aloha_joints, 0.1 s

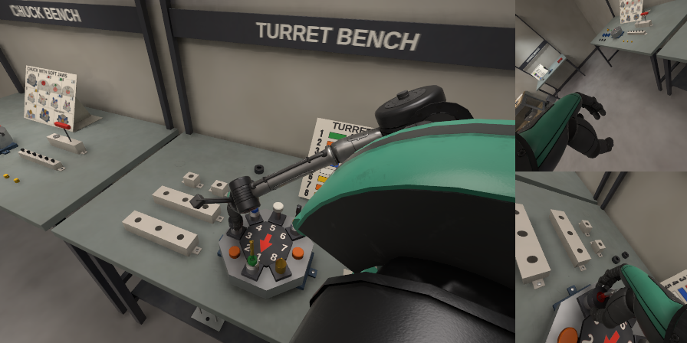R joints 67 79 -104 112 27 -59 105, 406 -406 118, 1 3 -100, 74 -68 -1, 34, tips 14 22 124, 24 71 126, 6 71 125, -10 42 56, -22 42 51. L joints 85 87 -66 109 82 -74 23, 454 405 449, -1 1 -100, -100 -1 1, 43, tips 15 -17 125, 24 -76 125, 6 -76 125, -10 -41 66, -22 -39 59. Torso joints 427. Base. Head -51 38. Camera 55 -68 679, 49 -61 -62, -78 -63 0
[1.488, 1.523, -1.156, 1.902, 1.427, -1.294, 0.398, 0.45, 0.015, -0.017, 0.125, 0.024, -0.076, 0.125, 0.006, -0.076, 0.125, -0.010, -0.041, 0.066, -0.022, -0.039, 0.059, 1.176, 1.376, -1.813, 1.948, 0.479, -1.034, 1.834, 0.36, 0.014, 0.022, 0.124, 0.024, 0.071, 0.126, 0.006, 0.071, 0.125, -0.010, 0.042, 0.056, -0.022, 0.042, 0.051, 0.427, 0.000, 0.000, 0.000, -0.894, 0.664]

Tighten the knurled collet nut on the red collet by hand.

[1.488, 1.522, -1.157, 1.900, 1.428, -1.294, 0.397, 0.45, 0.015, -0.017, 0.125, 0.024, -0.076, 0.125, 0.006, -0.076, 0.125, -0.010, -0.041, 0.066, -0.021, -0.039, 0.059, 1.206, 1.220, -1.802, 1.869, 0.637, -1.371, 2.201, 0.20, 0.018, 0.041, 0.120, 0.023, 0.060, 0.123, 0.006, 0.063, 0.123, -0.010, 0.043, 0.056, -0.022, 0.042, 0.051, 0.427, 0.000, 0.000, 0.000, -0.894, 0.664]
